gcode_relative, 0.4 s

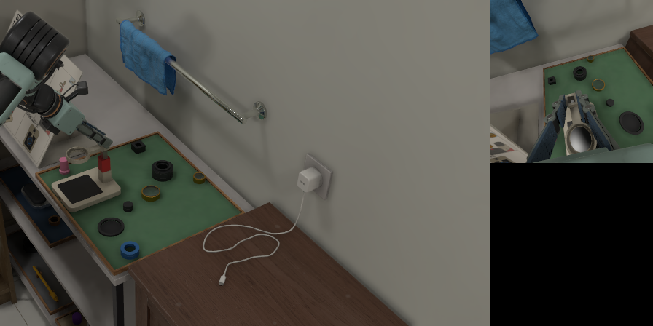R 560 224 906, 66 -5 -75, -7 -100 0, 23. Base. Camera -187 -983 1933, 58 54 -61, 73 -68 9

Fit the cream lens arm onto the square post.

G91 G1 X-0.3 Y-0.2 Z-3.4 A0.0 B0.0 C0.0 S15.0
